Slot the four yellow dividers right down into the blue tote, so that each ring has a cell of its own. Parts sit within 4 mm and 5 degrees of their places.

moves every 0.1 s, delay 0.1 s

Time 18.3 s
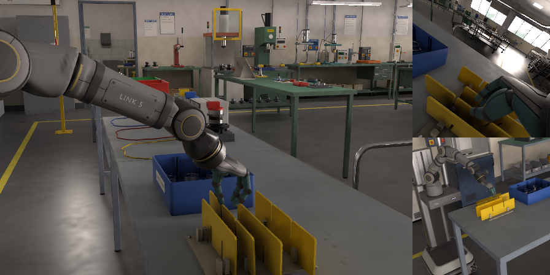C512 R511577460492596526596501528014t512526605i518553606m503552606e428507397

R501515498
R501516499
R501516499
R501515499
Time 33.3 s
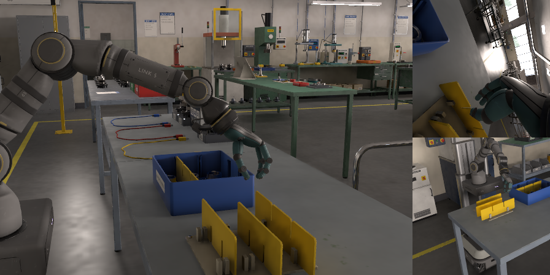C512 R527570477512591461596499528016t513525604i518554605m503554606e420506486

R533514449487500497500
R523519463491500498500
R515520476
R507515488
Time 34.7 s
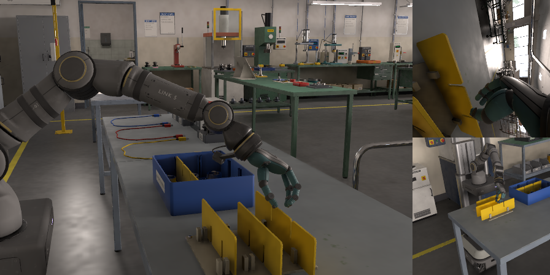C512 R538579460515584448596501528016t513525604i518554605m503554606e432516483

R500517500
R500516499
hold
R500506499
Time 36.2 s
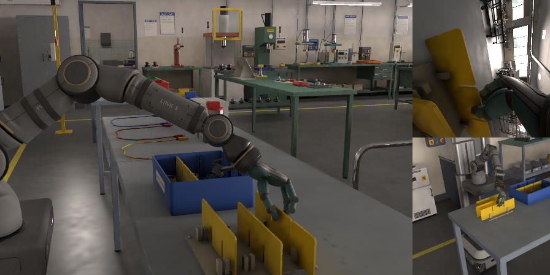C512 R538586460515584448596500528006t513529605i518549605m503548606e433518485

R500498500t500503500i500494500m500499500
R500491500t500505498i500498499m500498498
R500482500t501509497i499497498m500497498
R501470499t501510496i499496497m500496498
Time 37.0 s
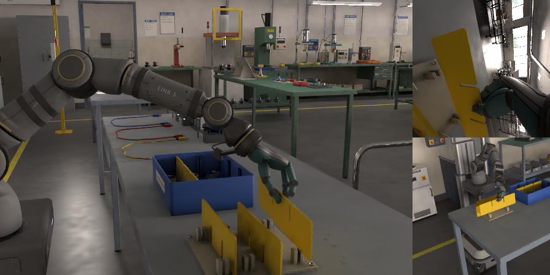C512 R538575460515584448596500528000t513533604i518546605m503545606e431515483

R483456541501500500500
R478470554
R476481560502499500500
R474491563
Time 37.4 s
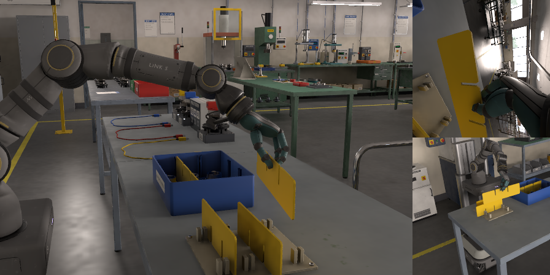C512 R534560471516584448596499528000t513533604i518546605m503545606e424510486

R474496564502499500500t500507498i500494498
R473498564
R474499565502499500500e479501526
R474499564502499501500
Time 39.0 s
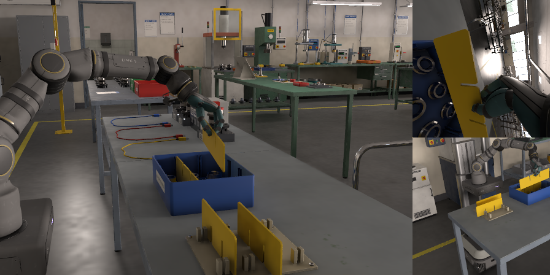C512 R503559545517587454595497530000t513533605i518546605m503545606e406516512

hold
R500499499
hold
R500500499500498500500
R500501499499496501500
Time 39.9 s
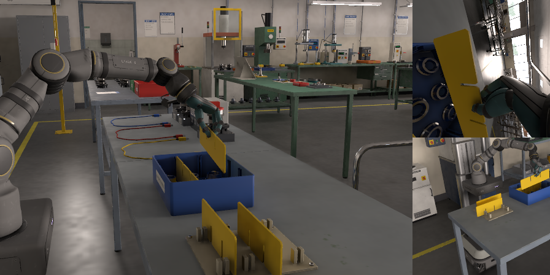C512 R503561545518587454594499535000t513533605i518546605m503545606e405516512

R501500499
hold
hold
hold
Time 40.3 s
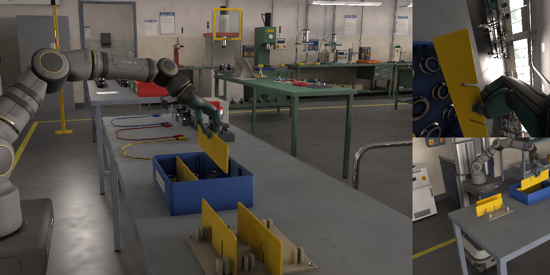C512 R503561545519587454592500538000t513533604i518546605m504545606e405515511

hold
R500501499500501499500
R500503499
R500507499500501499500
R500510499500501499500
R500511499
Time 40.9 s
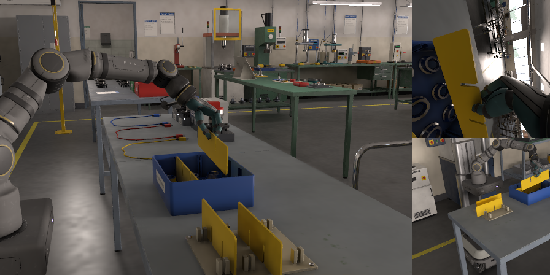C512 R503562545519586453593499537000t513533604i518546605m504545606e405515512

R500511498
R501508497
R501505496
R501503498499500500500
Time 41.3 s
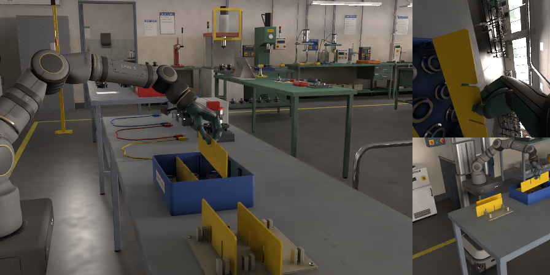C512 R503566545520586453593499537000t513533604i518546605m504545606e404516513

R500504499497500499500
R500505501496500499500
R500506502495500499500
R500505503496500499500
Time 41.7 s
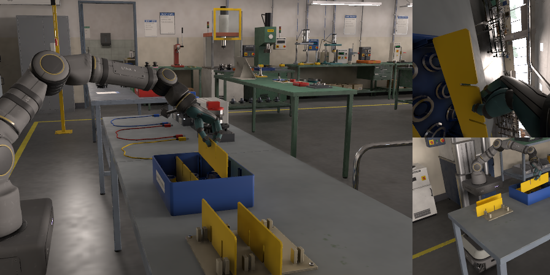C512 R503568545520585451593499537000t513533604i518546605m504545606e404517514

R499505502497500499500
R499503501
hold
hold
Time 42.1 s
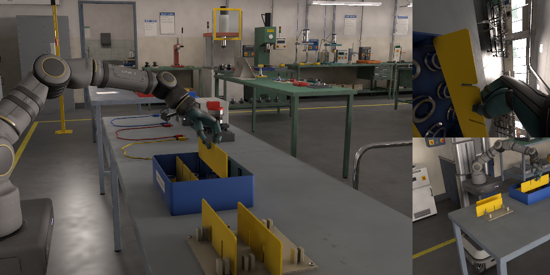C512 R503569546521583448593499537000t513533604i518546605m504545606e404519515

hold
R501504499
R501509499499500500500
R501517499
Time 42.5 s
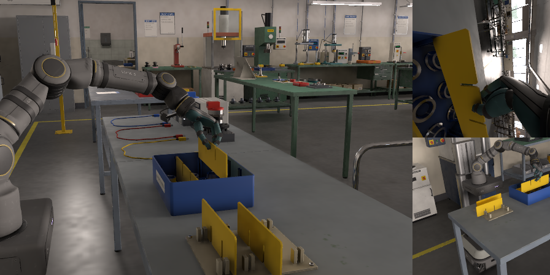C512 R503570546521583448593499537000t513533604i518546605m504545606e404519515

R500522499
R500526500
R500528499
R500528499t500507498
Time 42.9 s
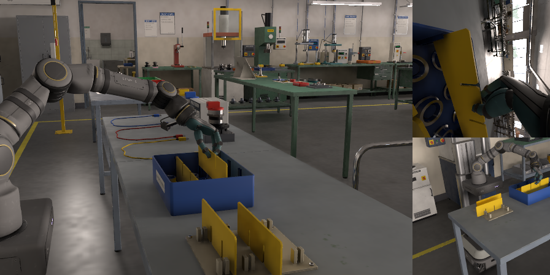C512 R503577546521582447593500537000t513533604i518546605m504545606e404521517

R501525499
R501519499
R500514499
R500508499
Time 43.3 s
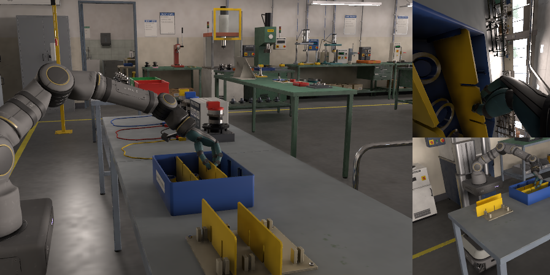C512 R503584546521582447593500537000t513533605i518546605m504545606e405524519

R500504499
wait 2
Rt500504499i500497499m500498499
R500498499t501500500i500501500m500500501
R500490499t500499500m500501500e497498500
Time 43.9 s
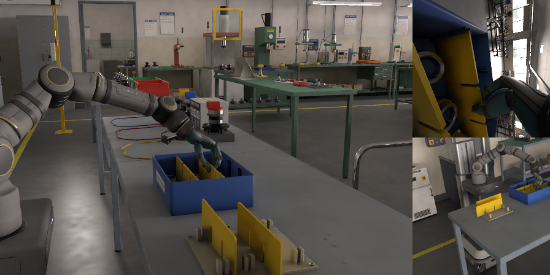C512 R503586546521582447593499537000t513532605i518546605m504545606e405525519

R501479498t500498500i500502500m500502500
R501465492t500498500i500502500m500502499
R501456484501500500500t500497500i500503500m500503500
R501460465501501501500t500495500i500506500m500507500
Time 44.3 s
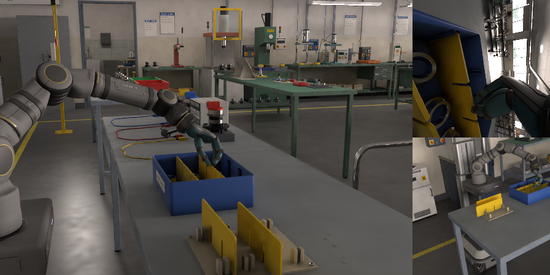C512 R503577544521582447593499537006t513530605i518548605m504547606e403521517

R501471449502501501500
R501484436502502501500
R502492430502502501500
R502497429502502501500
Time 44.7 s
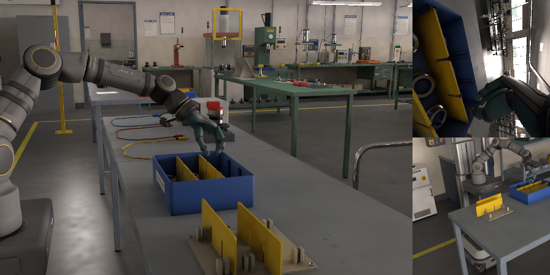C512 R503570530520583449593499536015t513526605i518553605m504553606e401513511

R502499428503502501500
R501500428503502501500
R501500428503502502500
R501500428503502502500
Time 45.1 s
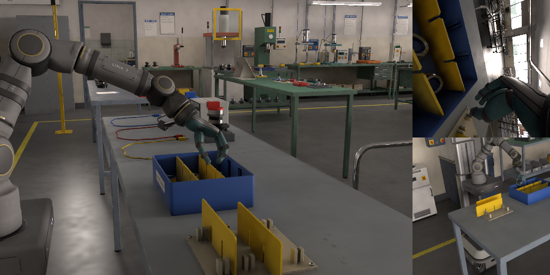C512 R504570508519585451594499534015t513526605i518554605m504554606e399504502

R502500428503502502500
R502500428502502501500
R502500428502502501500
R502502428502502501500
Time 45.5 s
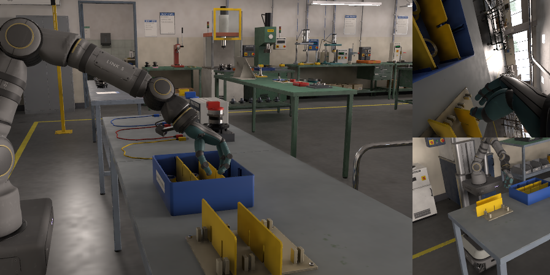C512 R504570485516587453595500532015t513526605i518554605m504554606e401499491

R502504429502502501500
R502509433502502501500
R501513440
R501517455501501500500
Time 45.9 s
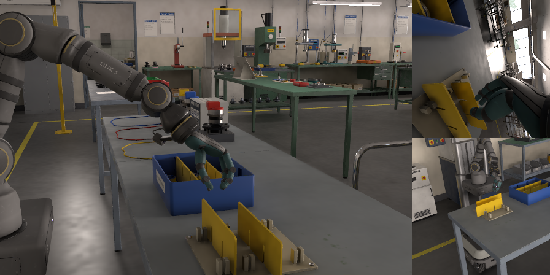C512 R505572463514588455595500530015t513526605i518554605m504554606e403496480

R501519472
R500515486
R500509495
hold
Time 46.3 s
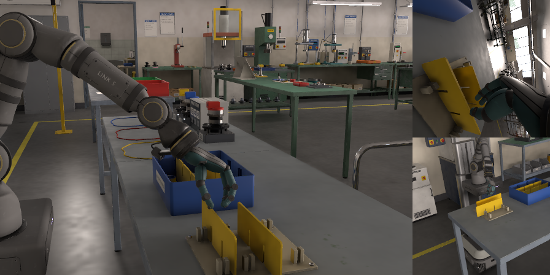C512 R505577454514588455596500529015t513526605i518554605m504554606e407496475

hold
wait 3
R500505500
R500510501
R500515501
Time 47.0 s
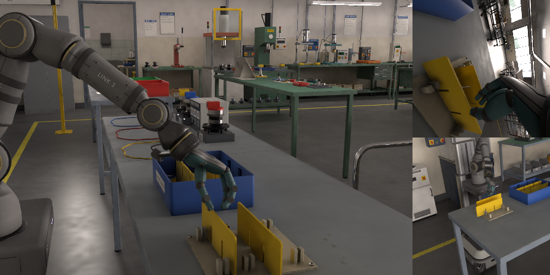C512 R505578454514588455596500529015t513526605i518554605m504554606e407497476

R500517500
R500517500
R501515499
R501511500
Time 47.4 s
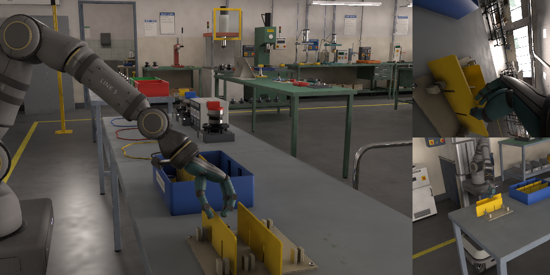C512 R505583454514588455596500529015t513526605i518554605m504554606e409498476

hold
hold
hold
hold
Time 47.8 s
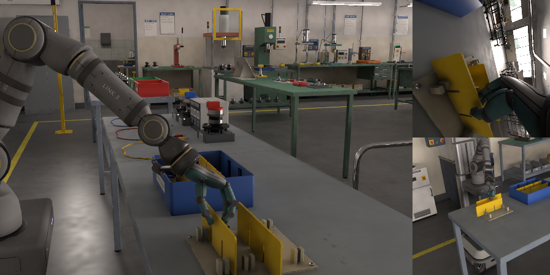C512 R505585454514588455596500529015t513526605i518554605m504554606e411498477

Rt500507500i499495500m499494500
hold
Ri500495500m500494500
Rt500506500i500494500m500493499
Rt500506500i500495500m500494500
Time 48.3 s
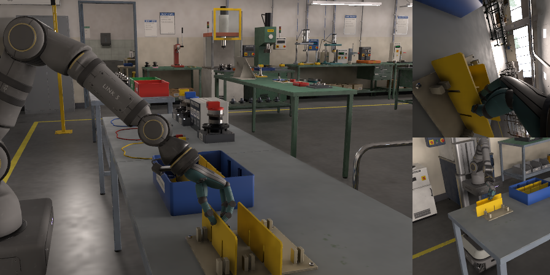C512 R505585454514588455596500529004t513532605i518549606m503547606e411498477

Rt500501499i500494499m500499499
Rt500506498i500498499m500498499
Rt501510496i500496498m501497498
R500495499t501511496
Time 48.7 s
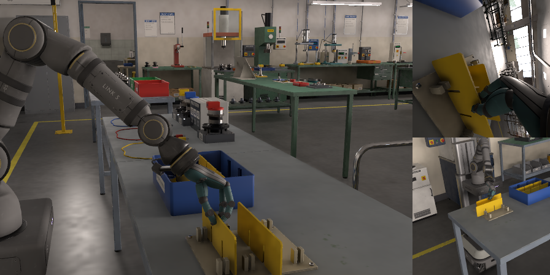C512 R505585454514588455596500529000t513533605i518546606m503546606e411498477

R500486499i499495498m500495498
R500473500i499494498
R500462500
R500451505
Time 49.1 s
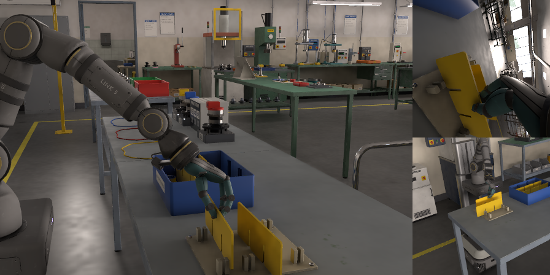C512 R505579454514588455596500529000t513533605i518546606m503545606e408497476

R498443513500499500500
R497444527501494500500
R494455542501487501500
R492469552501480501500
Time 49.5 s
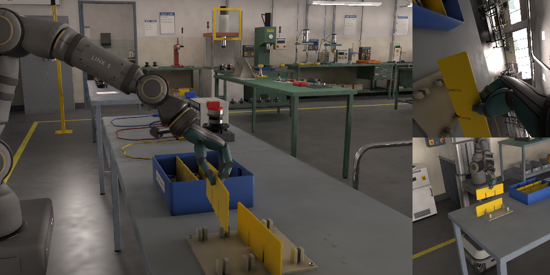C512 R504564459515588456595500532000t513533605i518546606m503545606e401494474

R491482557501476501500
R491490557501474501500
R492495554501474501500
R493498550501474501500
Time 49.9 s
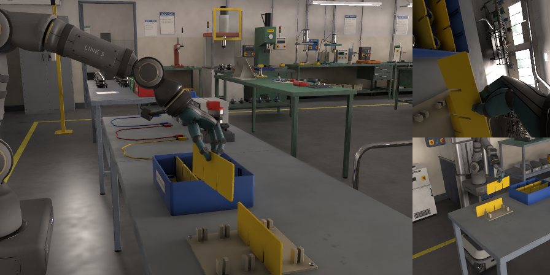C512 R502558477525589462584500555000t513533605i518546606m503545606e395493470

R493499548502474501500
R493499546502473501500
R494499545502473501500
R494499545501473501500
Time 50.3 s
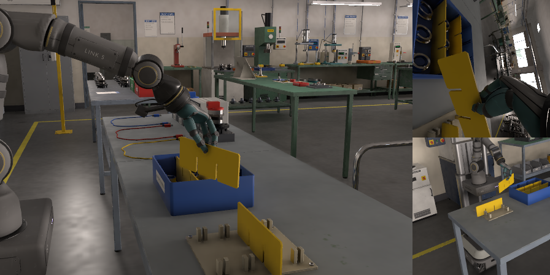C512 R500558492533590471565500576000t513533605i518546606m503545606e395493470

R494500544501474501500
R494500544501474501500
R494500543502474502500
R494500544502473502500
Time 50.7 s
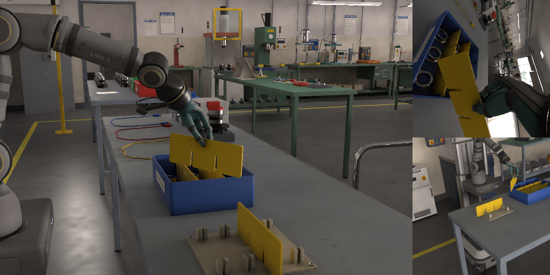C512 R497558509539591484537500593000t513533605i518546606m503545606e399494473

R494499545502473501500t499509497m501496498
R494499546502473501500
R494500547502474501500e519510518
R494500549501474501500
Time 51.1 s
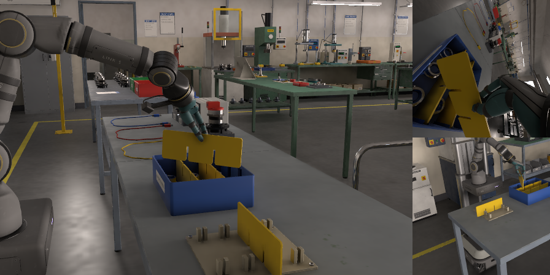C512 R496557522541591496512499599000t513533605i518546606m503545606e402495476

R494500552501474501500
R494500556501474501500
R493502558502475501500
R494504554502480501500
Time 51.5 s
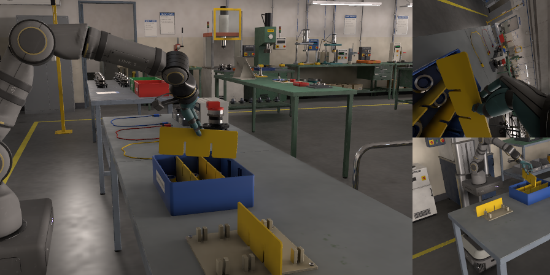C512 R493558541539592509480498598000t513533605i518546606m503545606e411501484

R494507544501487501500
R496507530
hold
hold
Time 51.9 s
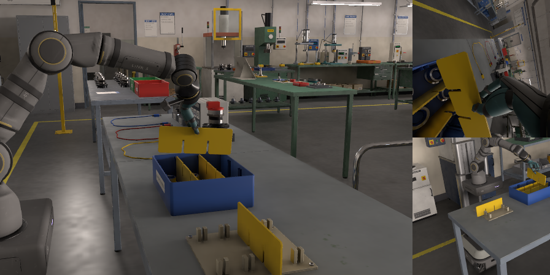C512 R492560553536592514470498595000t513533605i518546606m503545606e415504488

hold
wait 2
R500501499501497500500
R500502498502495500500
R500503498502492500500
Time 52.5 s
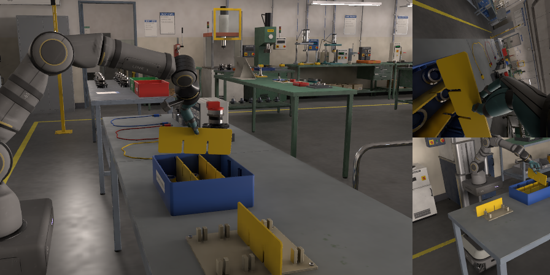C512 R491560554536592514469497595000t513533605i518546606m503545606e416505489

R501503497502492501500
hold
hold
hold
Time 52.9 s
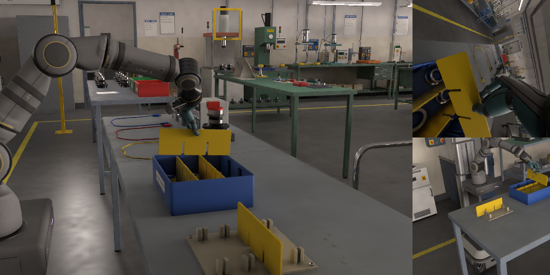C512 R491561553535592519462495592000t513533605i518546606m503545606e418506489

hold
R499501500
R499503500
R499507500
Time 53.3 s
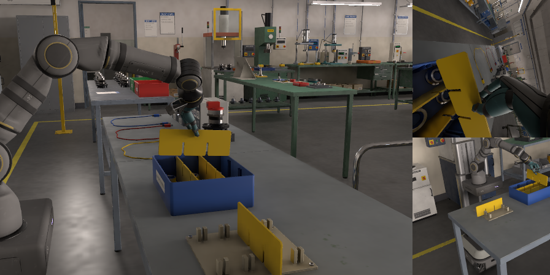C512 R491562553534592520461495592000t513533605i518546606m503545606e418506489

R500510499
R501511499
R502510499
R502507500
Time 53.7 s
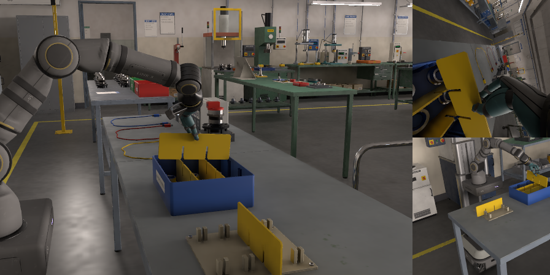C512 R491565554534592520461495592000t513533605i518546606m503545606e419507489

R503505500
R501504500500500498500
R499504499500500496500
R497505498501500495500
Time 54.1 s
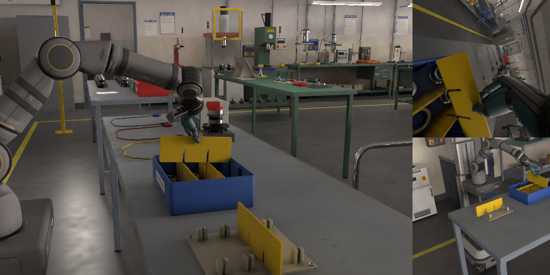C512 R492567554536591520461496592000t513533605i518546606m503545606e419507489

R496506497501500494500
R496505498502500495500
R497505498501500496500
R498503499
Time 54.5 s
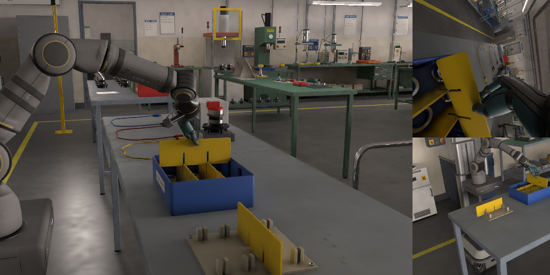C512 R491568553540589521461496592000t513533605i518546606m503545606e417505488

hold
hold
hold
hold
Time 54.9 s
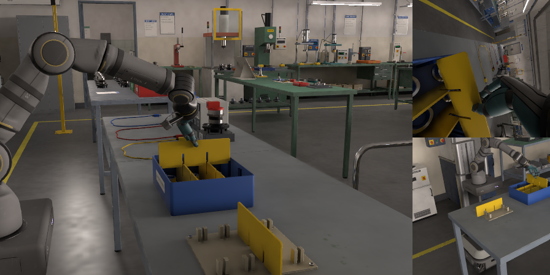C512 R491569553541589521460497592000t513533605i518546606m503545606e417505488

R500504499501500499500
R499508498
R499514498
R500517499
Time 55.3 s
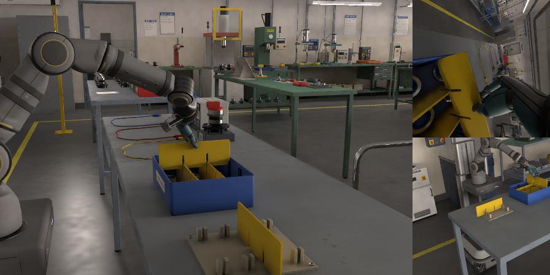C512 R490571553542588522460497592000t513533605i518546606m503545606e417505488

R500519499
R500518500
R500518499
R500520499
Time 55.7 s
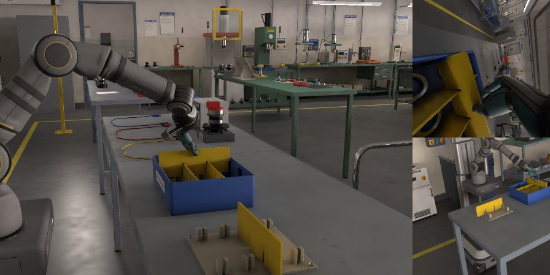C512 R490577553542588522460496592000t513533605i518546606m503545606e418506488

R500521499t501509498
R500520499e505506505
R500516499
R501513499
